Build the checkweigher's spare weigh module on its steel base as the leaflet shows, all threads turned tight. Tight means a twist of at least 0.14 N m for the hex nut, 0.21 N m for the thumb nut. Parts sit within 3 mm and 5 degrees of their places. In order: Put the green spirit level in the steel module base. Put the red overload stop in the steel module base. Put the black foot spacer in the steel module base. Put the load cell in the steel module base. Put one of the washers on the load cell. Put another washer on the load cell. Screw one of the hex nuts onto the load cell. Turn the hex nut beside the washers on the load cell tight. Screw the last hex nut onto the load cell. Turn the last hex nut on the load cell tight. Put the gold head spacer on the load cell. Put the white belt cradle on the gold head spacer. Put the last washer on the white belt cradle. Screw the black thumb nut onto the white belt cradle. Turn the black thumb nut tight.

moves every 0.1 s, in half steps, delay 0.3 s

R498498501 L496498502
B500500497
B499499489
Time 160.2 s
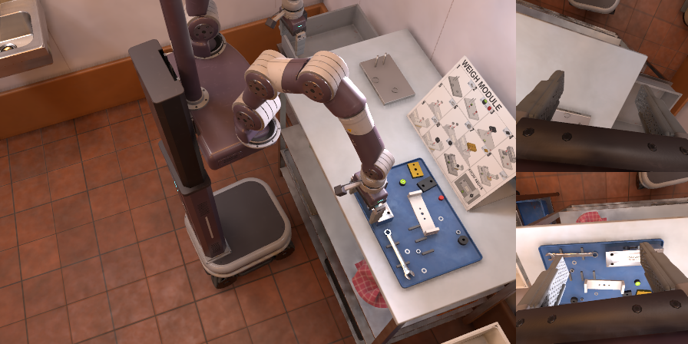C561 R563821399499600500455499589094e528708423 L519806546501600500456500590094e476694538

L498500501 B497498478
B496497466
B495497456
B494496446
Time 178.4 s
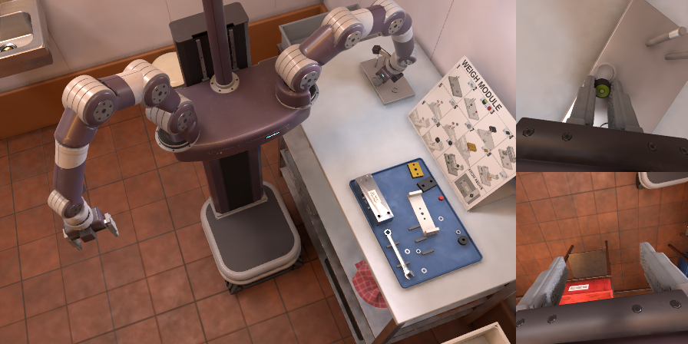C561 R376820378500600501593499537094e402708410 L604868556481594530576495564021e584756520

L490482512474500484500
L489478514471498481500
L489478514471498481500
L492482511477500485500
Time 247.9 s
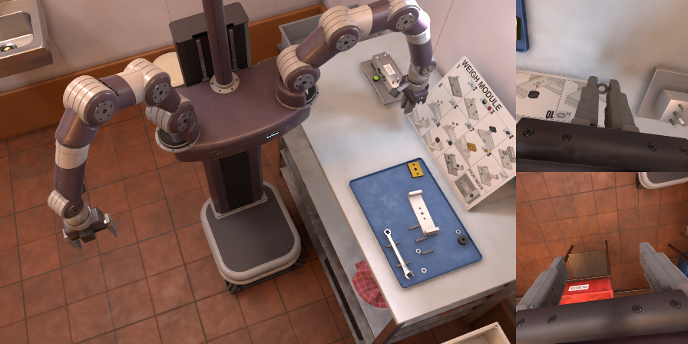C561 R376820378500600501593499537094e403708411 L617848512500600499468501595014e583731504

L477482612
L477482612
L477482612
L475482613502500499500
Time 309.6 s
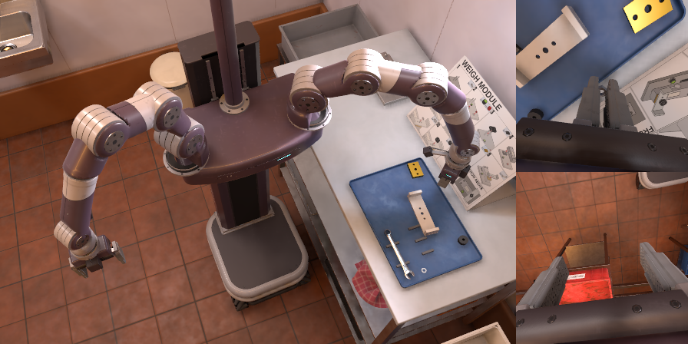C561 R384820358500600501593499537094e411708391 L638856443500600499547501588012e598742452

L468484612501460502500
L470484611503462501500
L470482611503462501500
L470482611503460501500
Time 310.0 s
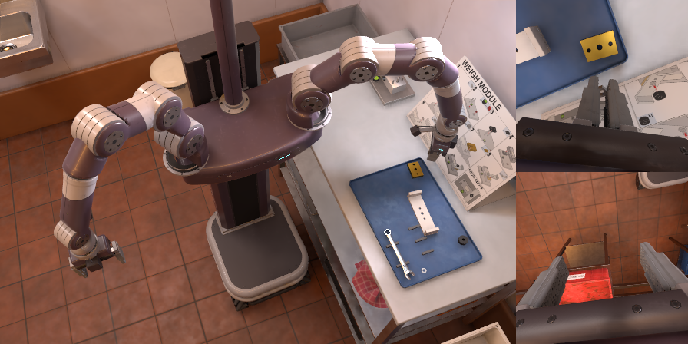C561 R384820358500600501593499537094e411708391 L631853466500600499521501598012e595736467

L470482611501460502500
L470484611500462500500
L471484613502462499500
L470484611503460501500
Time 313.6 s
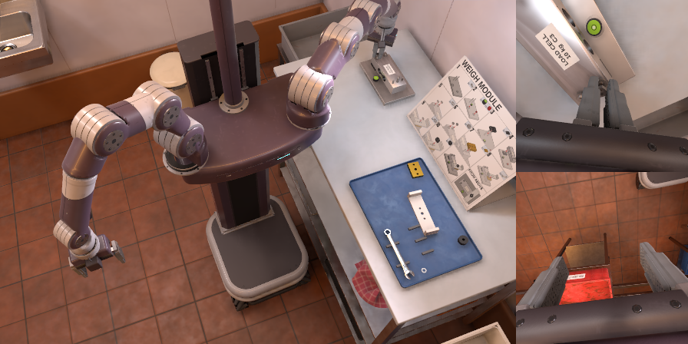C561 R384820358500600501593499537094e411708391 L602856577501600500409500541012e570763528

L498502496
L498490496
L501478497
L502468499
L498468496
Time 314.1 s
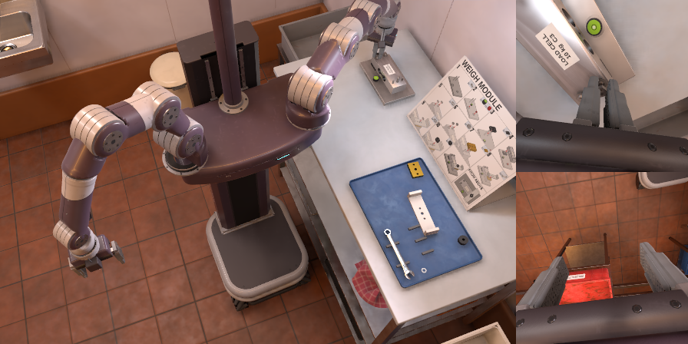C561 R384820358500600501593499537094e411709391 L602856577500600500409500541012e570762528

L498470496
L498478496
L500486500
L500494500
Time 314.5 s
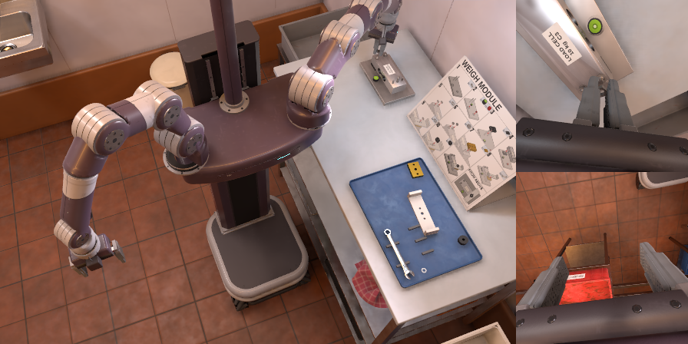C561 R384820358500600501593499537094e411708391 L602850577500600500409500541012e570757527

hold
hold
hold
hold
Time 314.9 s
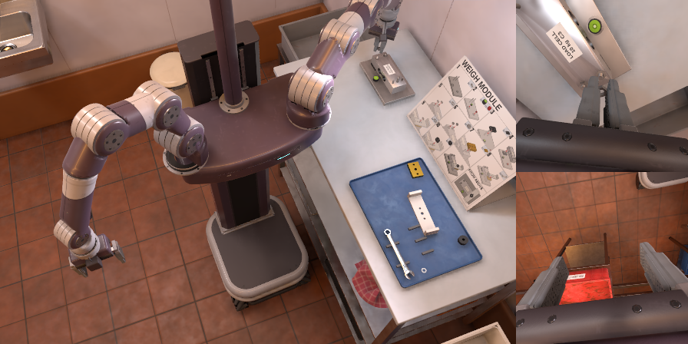C561 R384820358500600501593499537094e411708391 L602848577500600500409500541012e569756527

L500498496
L501498493
hold
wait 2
L499514498
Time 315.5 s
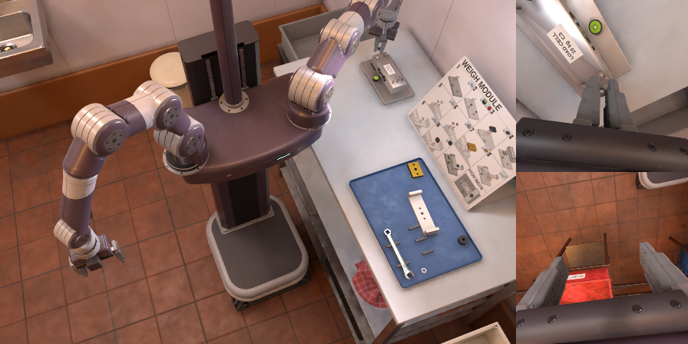C561 R384820358500600501593499537094e411708391 L602848577500600500409500541012e570755527

L500530496
L500534496
L501526497
L499520498
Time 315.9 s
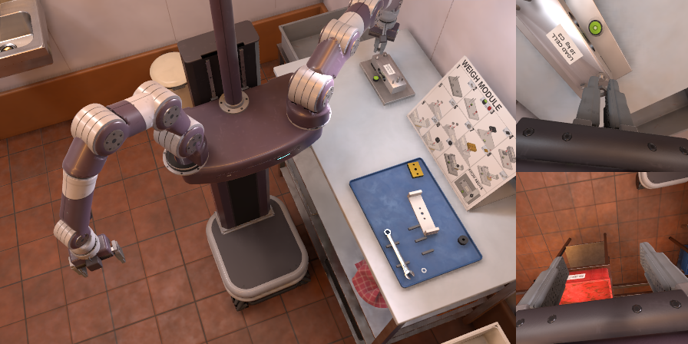C561 R384820358500600501593499537094e411708391 L602851576500600499409500541012e570758527

L500514500
L499512498
L499510498
hold
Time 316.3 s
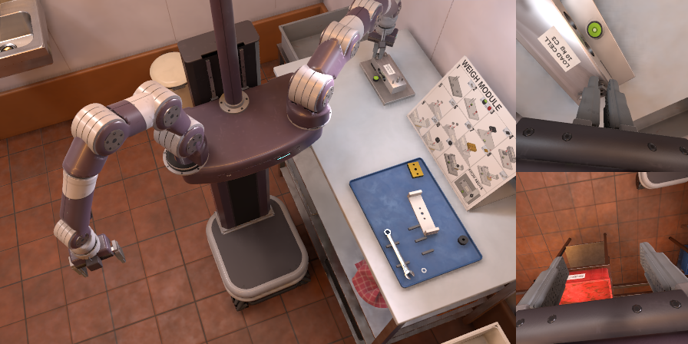C561 R384820358500600501593499537094e411708391 L602856577500600500409500541012e570762528

hold
hold
L498498496501500502510
L498498496501500502507
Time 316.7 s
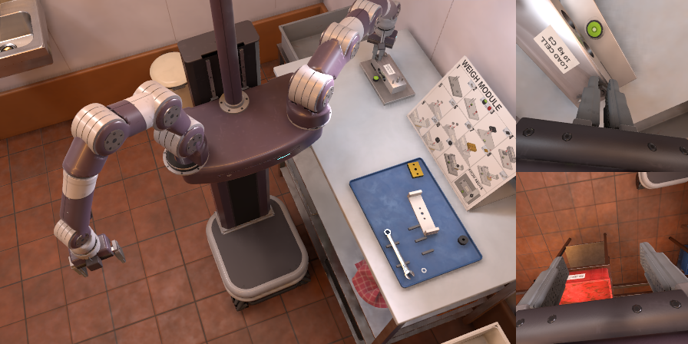C561 R384820358500600501593499537094e411708391 L602858577500600500409500541012e570763528

hold
L501498497500500500500
L502498499
L504498503
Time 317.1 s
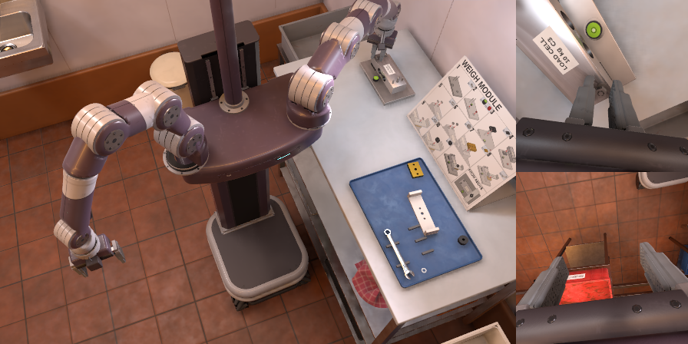C561 R384820358500600501593499537094e411708391 L602858577500600500409500541019e570763528

L503496505500494500500
L502498504500462500500
L500498500500426500500
L499498498503408501500
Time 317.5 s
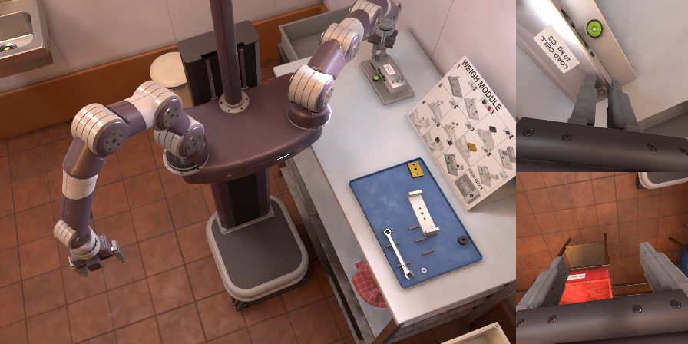C561 R384820358500600501593499537094e411708391 L602858577500600500408500540019e570765528

L499498498503404501500
L501498497500404500500
L501498497500404500500
L499498498501404502500
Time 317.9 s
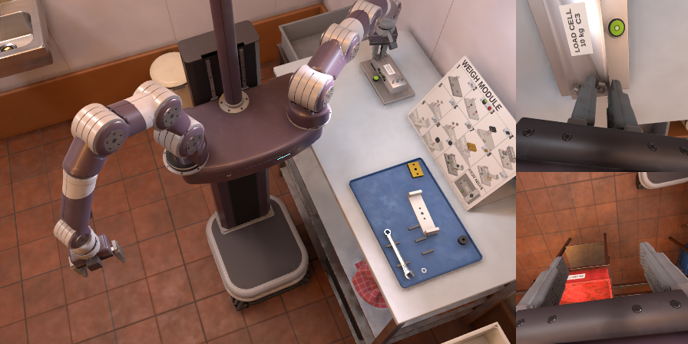C561 R384820358500600501593499537094e411708391 L602858578500600500402500481019e570765528

L499498498501404502500
L499498498500404500500
L501498497502404499500
L501498497503404501500
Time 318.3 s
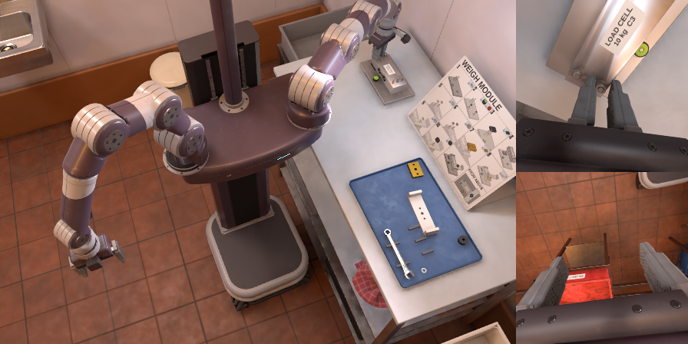C561 R384820358500600501593499537094e411708391 L602858578499600500437499422019e570765528

L501498497501410502500
L499498498500442500500
hold
hold
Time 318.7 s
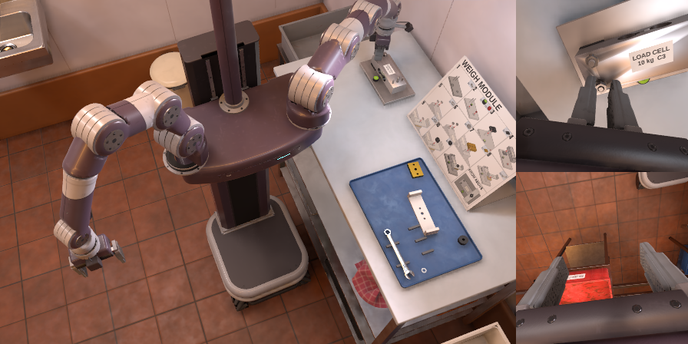C561 R384820358500600501593499537094e411708391 L602858577500600500501500400019e570765528

L499498498500500500481
hold
hold
hold
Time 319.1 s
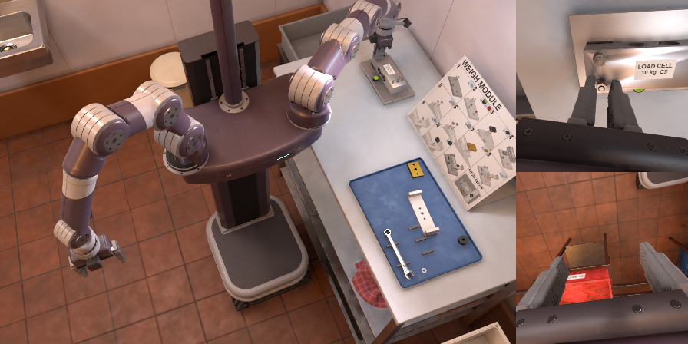C561 R384820358500600501593499537094e411708391 L602858578500600500511500401017e570765528

L500498496500508500500
L500500496500544500500
L500500496500584500500
L500502496500604500500
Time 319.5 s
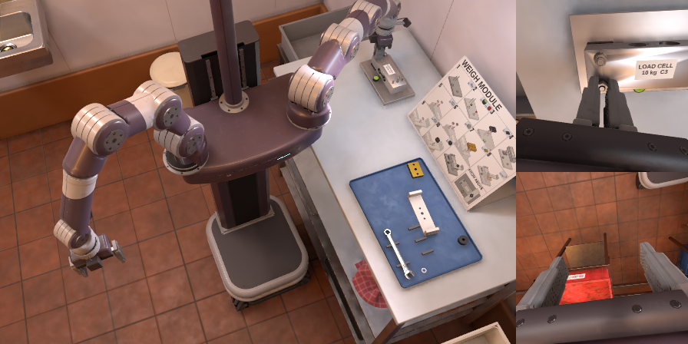C561 R384820358500600501593499537094e411708391 L602858578500600500509500400012e570765528

L500502496500608500500
L500500496497608499500
L500500496497608499500
L500500496497608499500
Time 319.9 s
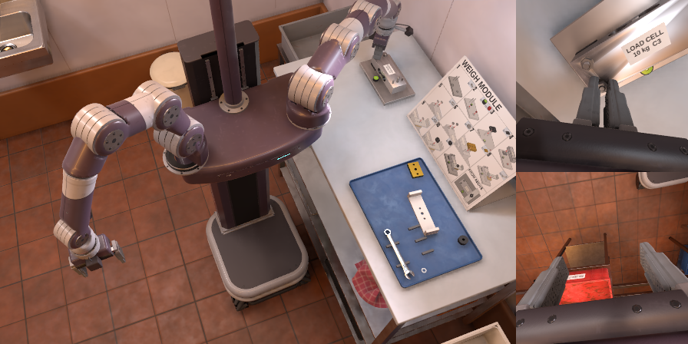C561 R384820358500600501593499537094e411708391 L602858578500600501444501417012e570765528

L500500496498608501500
L499500494498606501500
L499500494499606498500
L499500494497608499500
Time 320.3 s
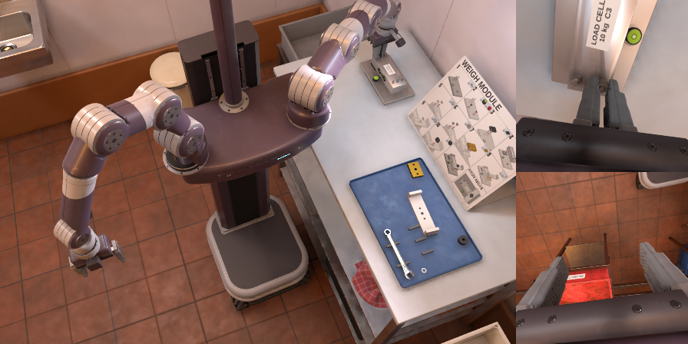C561 R384820358500600501593499537094e411708391 L602858578500600500402500481012e570765528

L499500494498608501500
L497500495498608501500
L497500495498608501500
L497500495499608498500
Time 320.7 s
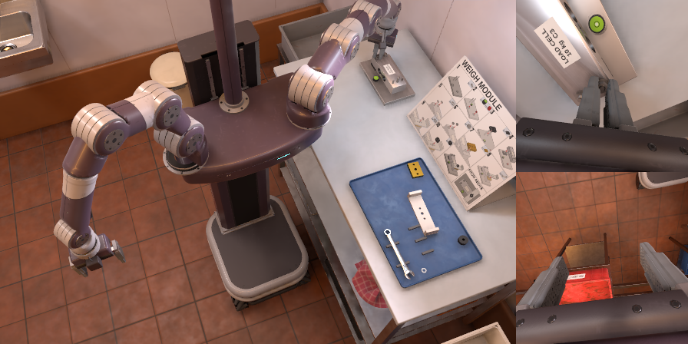C561 R384820358500600501593499537094e411708391 L603858578500600500417500555012e570765528

L497500495499608498500
L497500495498606501500
L497500495498606501500
L498500496498608501500
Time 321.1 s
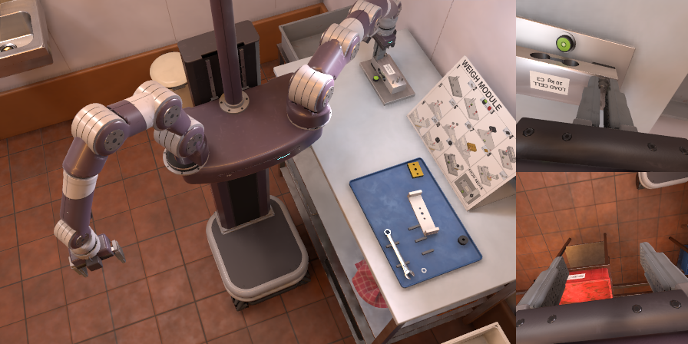C561 R384820358500600501593499537094e411708391 L603858578500600500480500598012e570765528

L498500496500608500500
L498500496499608498500
L498500496497608499500
L498500496500608500500
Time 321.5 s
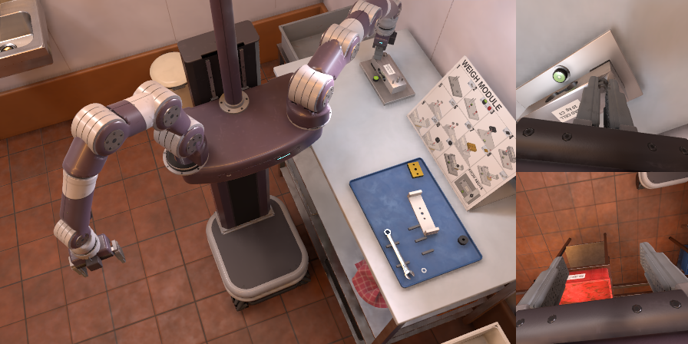C561 R384820358500600501593499537094e411708391 L603858578500600500555500584012e570765528

L498500496500606500500
L498500496499606498500
L499500498499600498500
L499500498500564500500
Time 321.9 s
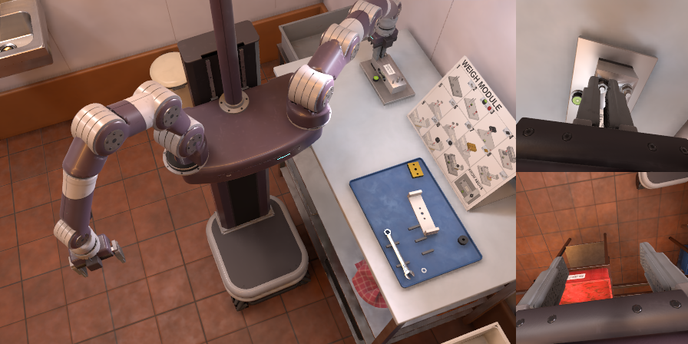C561 R384820358500600501593499537094e411708391 L603858578500600500598500521012e570765528

L499500498500526500500
hold
hold
L499500498500498500510
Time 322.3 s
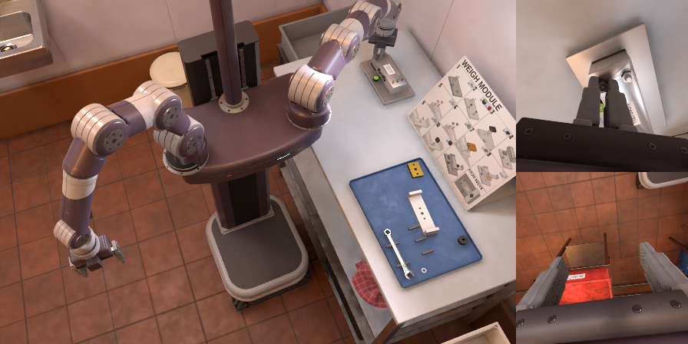C561 R384820358500600501593499537094e411708391 L602858578500600500596500473012e570765528

L499500498500498500507
hold
hold
L501496497500492500500
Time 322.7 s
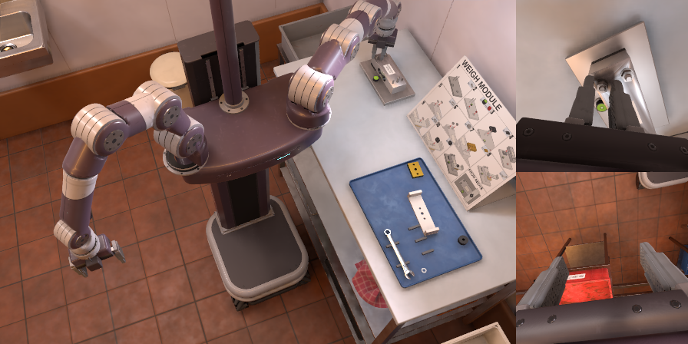C561 R384820358500600501593499537094e411708391 L602858578500600500596500473020e570765528

L501496497500456500500
L501496497500416500500
L499498498501394502500
L499498498501388502500
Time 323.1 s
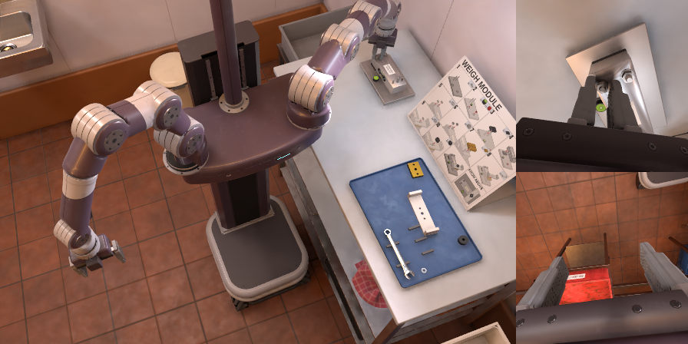C561 R384820358500600501593499537094e411708391 L602858578500600500599500485019e570765528

L499498498501388502500
L499498498501390502500
L499498498501390502500
L501498497501388502500
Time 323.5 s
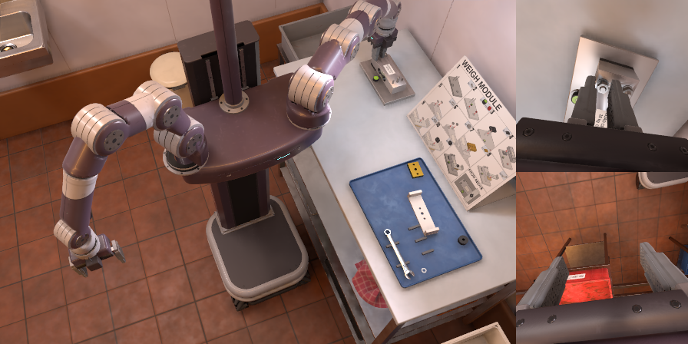C561 R384820358500600501593499537094e411708391 L602858578500600500580500560019e570765528

L501498497503388501500
L501498497503390501500
L499498498500390500500
L499498498500390500500
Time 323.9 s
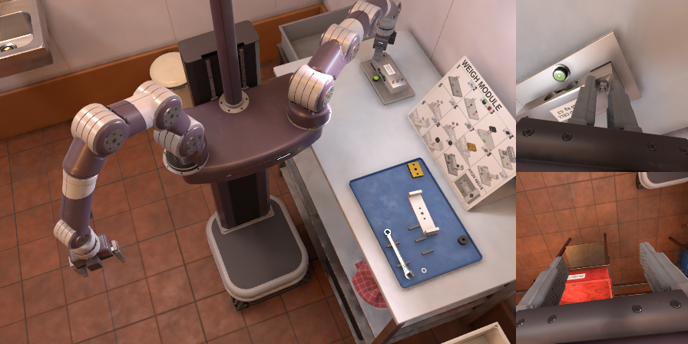C561 R384820358500600501593499537094e411708391 L602858578500600500512500599019e570765528

L499498498500390500500
L501498497501390502500
L498498496501388502500
L499498498500388500500
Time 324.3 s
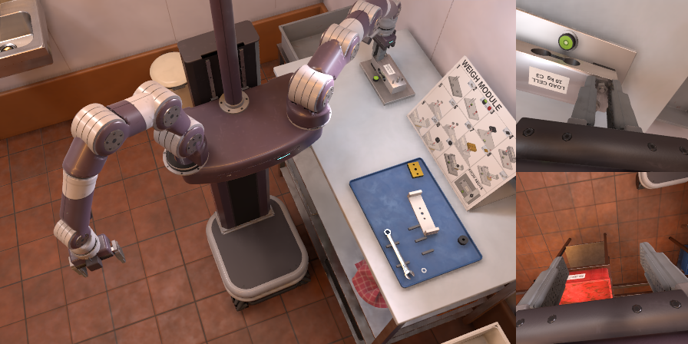C561 R384820358500600501593499537094e411708391 L602858578500600500437500578019e570765528

L499498498500390500500
L501498497501390502500
L501498497501388502500
L501498497502388499500
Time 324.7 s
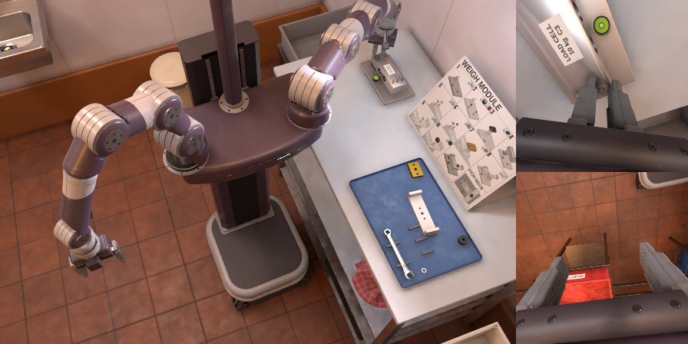C561 R384820358500600501593499537094e411708391 L602858578500600500400500508019e570765528

L499498498502390499500
L499498498501390502500
L499498498501390502500
L501498497501388502500
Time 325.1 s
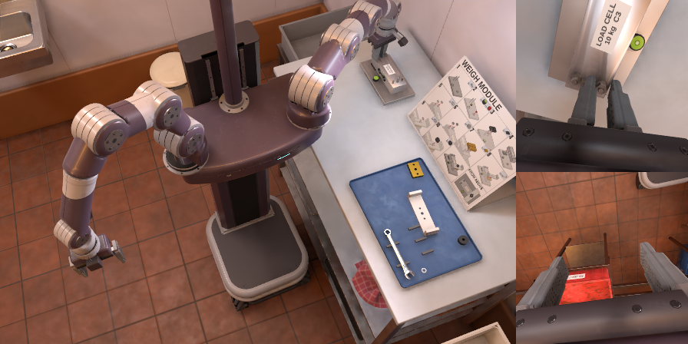C561 R384820358500600501593499537094e411708391 L603858578500600500425500434019e570765528

L501498497500388500500
L499498498500398500500
L500498500503434501500
hold
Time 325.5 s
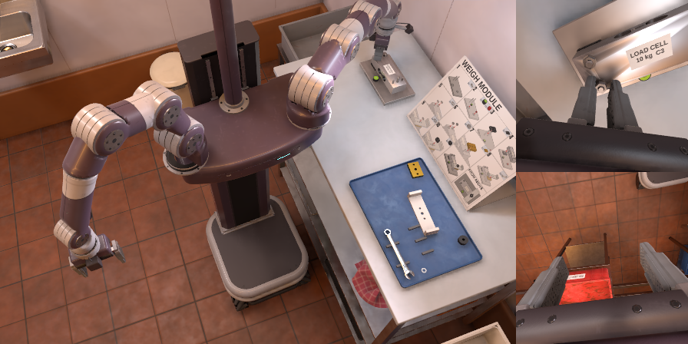C561 R384820358500600501593499537094e411708391 L602858577500600499496499400019e570765528

hold
L499498498500500500481
hold
hold
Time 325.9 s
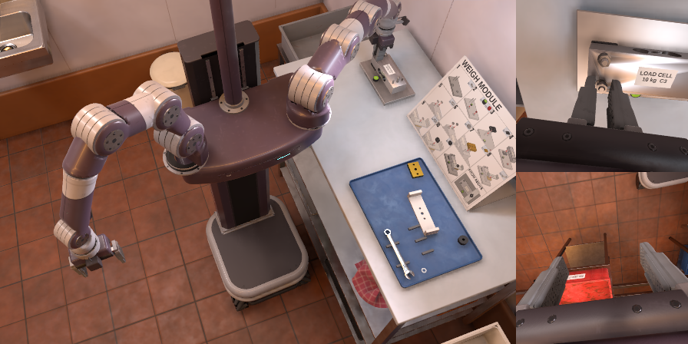C561 R384820358500600501593499537094e411708391 L602858578500600500525500403019e570765528

L500498496
L500498496500508500500
L500498496500546500500
L500498496499586498500
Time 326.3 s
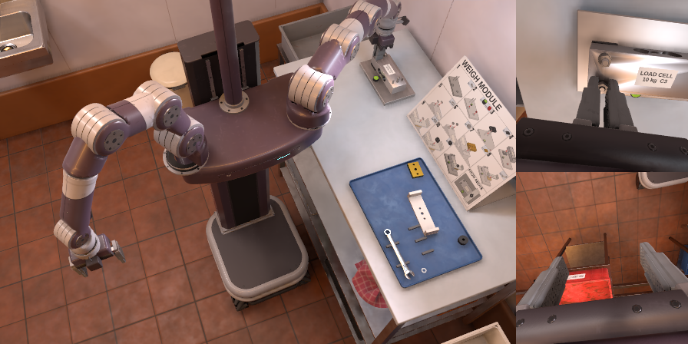C561 R384820358500600501593499537094e411708391 L602858578500600500525500403012e570765528

L500498496499606498500
L500498496497610499500
L500498496497610499500
L500498496497612499500
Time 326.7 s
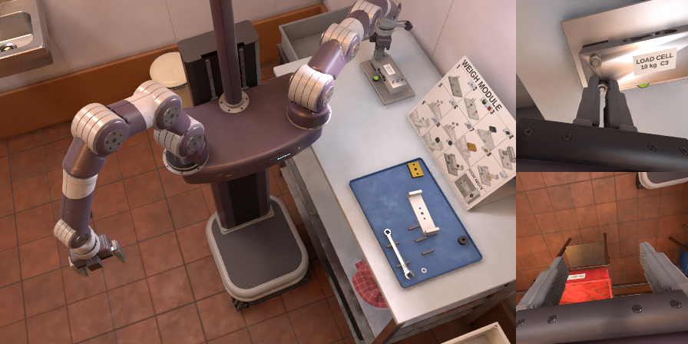C561 R384820358500600501593499537094e411708391 L602858578500600501475501403012e570765528

L500498496497612499500
L500498496497610499500
L500498496497610499500
L500498496499610498500
